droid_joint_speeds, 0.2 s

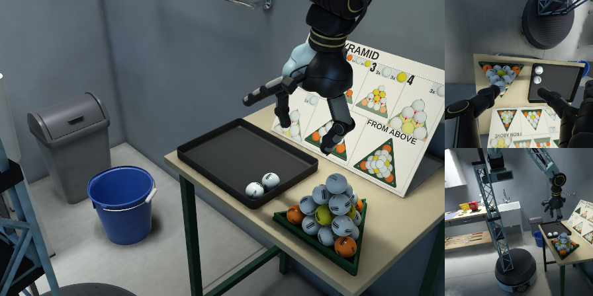R joints 93 70 38 104 -62 37 -97, 343 -514 257, 2 14 -99, 17 97 14, 75, tips 0 -50 176, 30 125 157, 0 48 178, -30 124 157. Torso joints 916. Camera -353 -852 736, 66 51 -56, 59 -80 -3

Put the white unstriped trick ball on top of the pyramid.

done
